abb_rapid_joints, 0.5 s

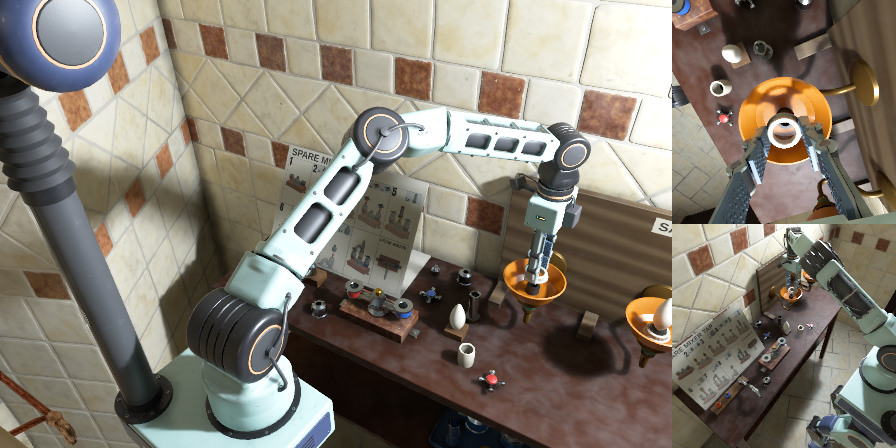R joints -5 61 -53 63 -135 -75 -132, 625 -214 221, -2 -1 -100, 100 0 -2, 39. Torso joints 410. Camera -255 -458 991, 59 53 -61, 64 -77 -6
MoveAbsJ [-4.9,61.5,-52.6,63.0,-134.6,-75.4,-132.2], vmax, fine, tool0;
g_MoveTo 39.5;
Set_torso [410.5];

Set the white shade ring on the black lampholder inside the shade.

MoveAbsJ [-5.2,61.6,-52.5,63.6,-134.2,-74.4,-132.2], vmax, fine, tool0;
g_MoveTo 31.0;
